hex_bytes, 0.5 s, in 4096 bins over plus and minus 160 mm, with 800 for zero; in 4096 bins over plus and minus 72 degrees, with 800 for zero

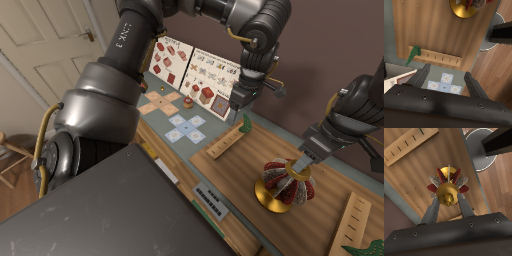R 307 357 206, 0 100 0, -89 0 -45, 44. L 169 351 392, 0 100 0, -75 0 -66, 82. Base. Camera 594, 0 72 69, 100 0 0

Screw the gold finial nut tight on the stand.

BCC75561E8008008009A2800800800800800800406800800800
